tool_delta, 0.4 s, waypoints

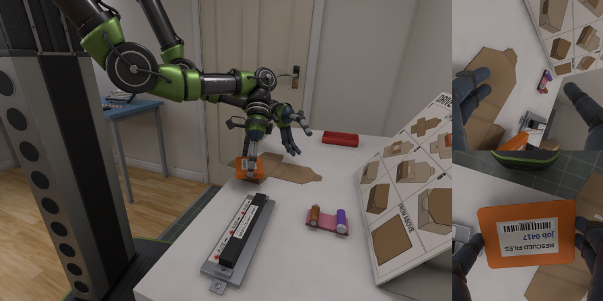R 64 296 608, -13 99 3, 5 -2 100, 107, tips 0 -61 146, 12 62 147, -12 62 147. L 239 258 682, 34 56 -75, 13 -82 -56, 90, tips 0 54 146, 12 -53 147, -12 -53 147. Base. Camera 355, -1 38 92, 100 2 0

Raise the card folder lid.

R500499499500500500485t500517502i500486502m500486502 L499501501500500500501t500500500i500500500m500500500 B500541469
